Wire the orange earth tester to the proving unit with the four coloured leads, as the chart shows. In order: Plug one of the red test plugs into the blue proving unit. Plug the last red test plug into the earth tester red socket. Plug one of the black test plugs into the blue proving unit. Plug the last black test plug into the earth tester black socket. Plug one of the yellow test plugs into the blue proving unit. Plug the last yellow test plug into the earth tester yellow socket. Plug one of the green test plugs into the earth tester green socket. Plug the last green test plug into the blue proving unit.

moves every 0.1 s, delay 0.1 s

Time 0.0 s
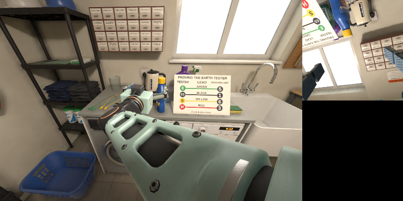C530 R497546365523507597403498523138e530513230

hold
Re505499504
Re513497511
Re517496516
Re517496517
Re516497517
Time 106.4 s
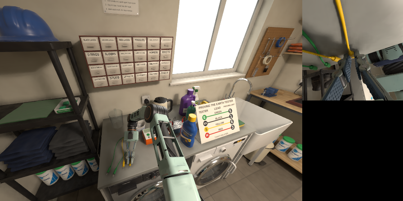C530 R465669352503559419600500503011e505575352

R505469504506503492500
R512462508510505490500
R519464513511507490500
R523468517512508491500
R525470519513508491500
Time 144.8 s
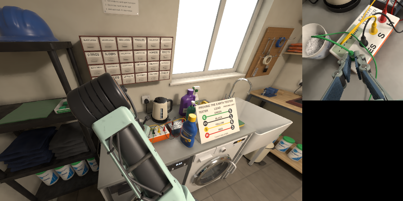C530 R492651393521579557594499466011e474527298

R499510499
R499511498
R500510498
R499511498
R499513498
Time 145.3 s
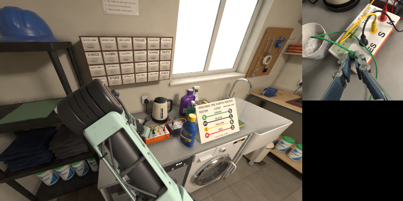C530 R492652393522579558594500465011e469530297

R500501501499500500500
R500499500
R500499500499500501500
hold
hold
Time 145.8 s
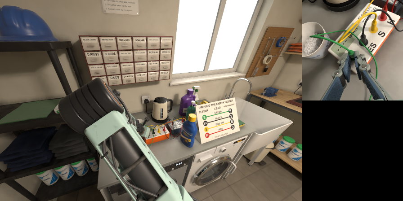C530 R492652392521579557594499466011e471529298

hold
R499498499499499500500
R499497499
R499497499500500501500
hold
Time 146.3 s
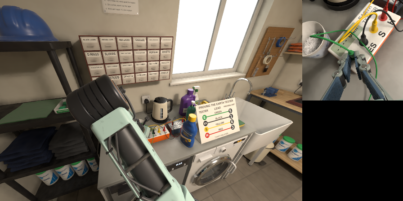C530 R492652392521580556594499466011e473528298

hold
R500499499
hold
hold
hold
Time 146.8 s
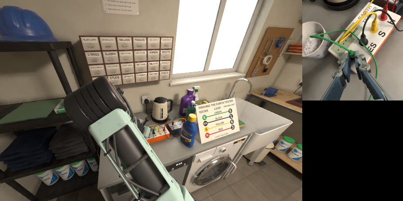C530 R492652392521580556594499466011e473528298

R500500500
hold
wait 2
R500500500500500500513
hold
hold
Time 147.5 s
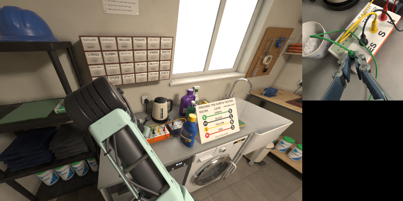C530 R492652392521580556594499466012e473528298

hold
hold
R500498499
R498494497
R496484490500500501500
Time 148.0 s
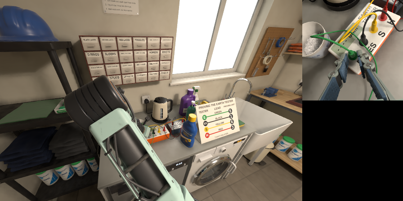C530 R492652392521580556594499466024e473528298

R494473483499501502500
R491464477498502503500
R492463477496503505500
R495476484492504509500
R498490493489506512500
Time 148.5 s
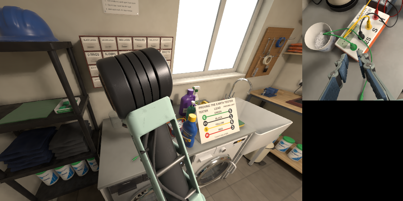C530 R488636382517583552593504463024e494514291

R499498498488507513500
R499500499488507513500
R500500498487507512500
R500501498487507512500
R499501497487507512500
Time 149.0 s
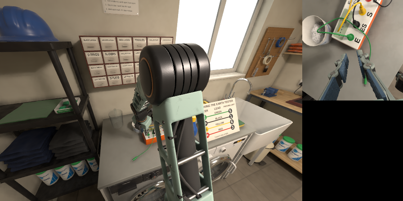C530 R487634380502595530585514449024e508511295

R500501495487508512500
R500502494488509512500
R500504492488509511500
R501507490488509511500
R503511487489510511500
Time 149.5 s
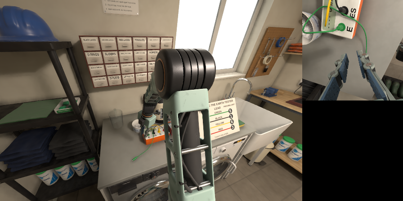C530 R487636376484598508572518433024e514513302

R505515486490510511500
R506519484489510511500
R506521486489510511500
R505521488489509511500
R505520489488508512500
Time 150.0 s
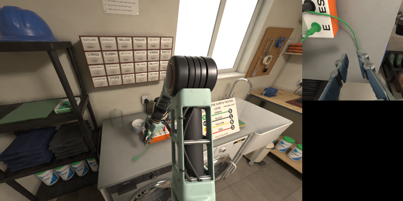C530 R490645369464593493553515417024e521517311

R506520491487507511500
R506519492487506511500
R505517493488506510500
R504514495490505508500
R502510496493503506500
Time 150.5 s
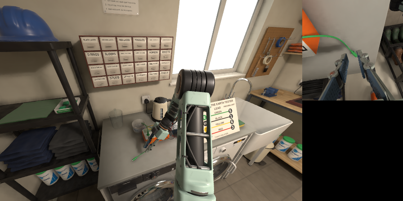C530 R492655364444580478541504409024e531528325

R501505498496501503500
R500501499
hold
hold
R486506495498501505500
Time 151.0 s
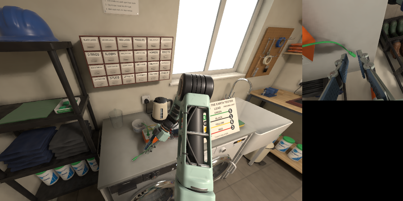C530 R493657364441577475539500408024e534533329

R470513490495501511500
R462519488494502514500
R464521489495502514500
R474521491497501509500
R485518495499501504500
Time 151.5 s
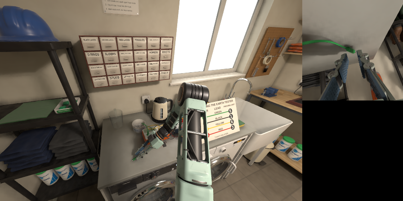C530 R477666358426561470537500407024e537544338

R494511498500501502500
hold
hold
R500502500500500499476
hold
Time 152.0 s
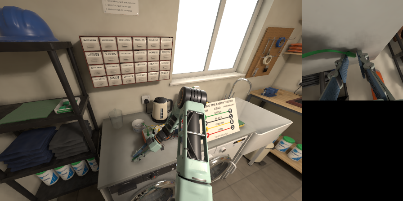C530 R474669358424558471536500407024e539549342

hold
hold
hold
hold
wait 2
R502484502502500496500
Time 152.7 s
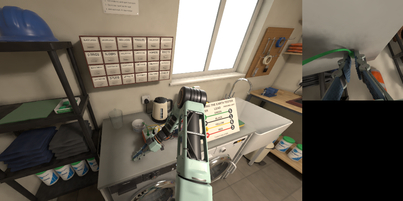C530 R474669357424558470536500407011e538549342

R505467505504500492500
R512458509506500488500
R521457514507501485500
R526460518507501484500
R529462522507500483500
